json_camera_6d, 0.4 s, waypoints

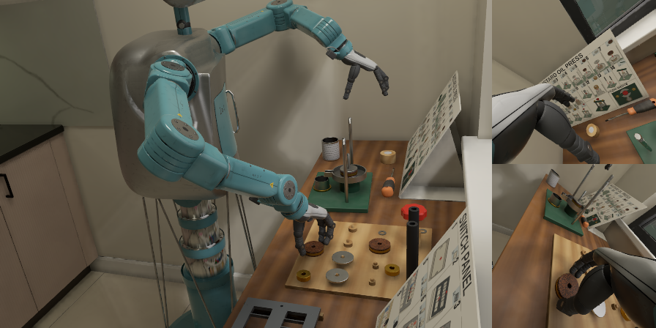R 163 195 1171, 12 91 39, 79 -32 52, 54, tips 15 12 124, 23 82 126, 7 82 125. L 365 -215 1476, 12 91 38, -99 10 7, 96, tips 15 12 123, 24 -105 124, 6 -106 125. Base. Camera 680, -12 -91 -39
{"right": {"position": [0.163, 0.195, 1.171], "rotation": [-0.598, -0.244, 0.764, 0.793, -0.323, 0.517], "gripper": 0.054, "thumb": [0.015, 0.012, 0.124], "index": [0.023, 0.082, 0.126], "middle": [0.007, 0.082, 0.125]}, "left": {"position": [0.365, -0.215, 1.476], "rotation": [-0.026, 0.390, -0.921, -0.992, 0.105, 0.072], "gripper": 0.096, "thumb": [0.015, 0.012, 0.123], "index": [0.024, -0.105, 0.124], "middle": [0.006, -0.106, 0.125]}, "base": [0.000, 0.000, 0.000]}

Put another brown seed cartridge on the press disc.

{"right": {"position": [0.163, 0.199, 1.172], "rotation": [-0.598, -0.243, 0.764, 0.792, -0.323, 0.517], "gripper": 0.054, "thumb": [0.015, 0.013, 0.124], "index": [0.024, 0.081, 0.126], "middle": [0.007, 0.081, 0.126]}, "left": {"position": [0.364, -0.215, 1.476], "rotation": [-0.026, 0.390, -0.921, -0.992, 0.105, 0.072], "gripper": 0.096, "thumb": [0.015, 0.012, 0.123], "index": [0.024, -0.105, 0.124], "middle": [0.006, -0.106, 0.125]}, "base": [0.000, 0.000, 0.000]}
